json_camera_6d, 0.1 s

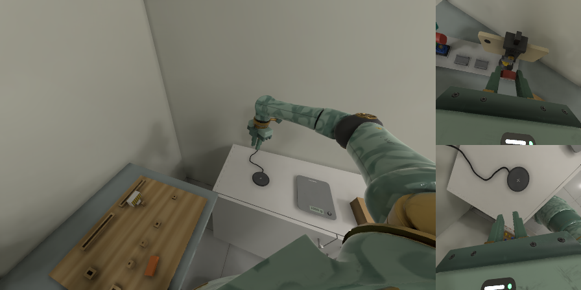R 185 2 712, -1 74 67, 49 59 -64, 20. L -595 403 321, -65 57 50, -1 -66 75, 30. Base. Camera 1526, 0 -74 -67
{"right": {"position": [0.185, 0.002, 0.712], "rotation": [0.871, -0.325, 0.368, 0.491, 0.586, -0.645], "gripper": 0.020}, "left": {"position": [-0.595, 0.403, 0.321], "rotation": [-0.762, -0.479, -0.436, -0.010, -0.665, 0.747], "gripper": 0.030}, "base": [0.000, 0.000, 0.000]}

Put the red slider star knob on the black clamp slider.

{"right": {"position": [0.185, 0.002, 0.712], "rotation": [0.871, -0.325, 0.368, 0.491, 0.586, -0.645], "gripper": 0.020}, "left": {"position": [-0.600, 0.402, 0.321], "rotation": [-0.773, -0.469, -0.427, -0.010, -0.665, 0.747], "gripper": 0.000}, "base": [0.000, 0.000, 0.000]}
